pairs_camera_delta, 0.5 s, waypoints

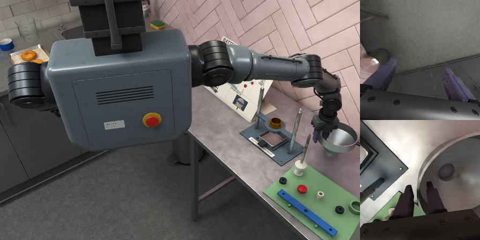R 611 82 1491, 3 75 66, 100 -7 3, 29. L -436 -165 1618, 3 75 66, -99 13 -10, 94. Base. Camera 1159, -3 -75 -66

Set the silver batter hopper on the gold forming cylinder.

R: position x=+0 y=+0 z=+0 rotation rx=+0.0 ry=+0.1 rz=+0.0 grip=-28 | L: position x=+0 y=+0 z=+0 | base forward=+0 left=+0 turn_left=+0.0
